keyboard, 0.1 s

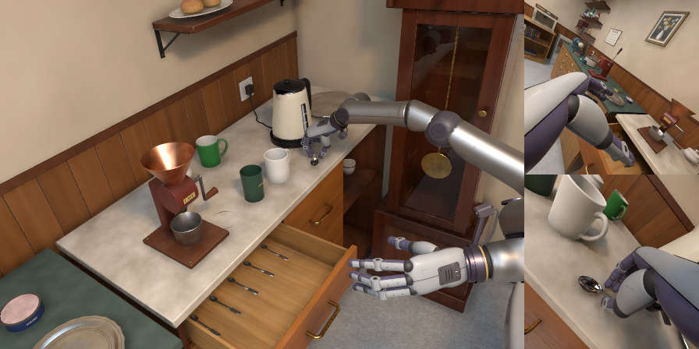R 110 780 1257, -6 99 16, -92 -12 37, 18, tips 17 34 137, 24 68 138, 6 69 138, -11 31 88. L 154 580 557, -69 32 65, 71 16 68, 106, tips 17 12 136, 28 -115 137, 6 -116 138, -18 -116 134. Camera 1659, -6 56 83, 99 11 0

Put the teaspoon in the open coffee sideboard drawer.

R> f1 x7 thumb 0 2 0 index 0 -4 -1 middle 0 -3 0
